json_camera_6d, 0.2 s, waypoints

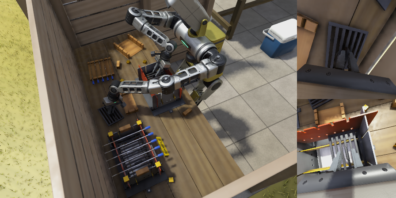R 49 -171 1279, -40 65 64, -40 -75 52, 30. L -239 78 1237, -26 70 66, -77 26 -58, 11. Base. Camera 1096, -4 -56 -83
{"right": {"position": [0.049, -0.171, 1.279], "rotation": [-0.828, 0.049, -0.559, -0.397, -0.755, 0.522], "gripper": 0.030}, "left": {"position": [-0.239, 0.078, 1.237], "rotation": [0.581, 0.660, -0.476, -0.773, 0.263, -0.578], "gripper": 0.011}, "base": [0.000, 0.000, 0.000]}

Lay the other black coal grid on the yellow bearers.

{"right": {"position": [0.041, -0.193, 1.254], "rotation": [-0.828, 0.052, -0.558, -0.396, -0.758, 0.518], "gripper": 0.030}, "left": {"position": [-0.240, 0.057, 1.208], "rotation": [0.577, 0.663, -0.477, -0.773, 0.254, -0.581], "gripper": 0.000}, "base": [0.000, 0.000, 0.000]}
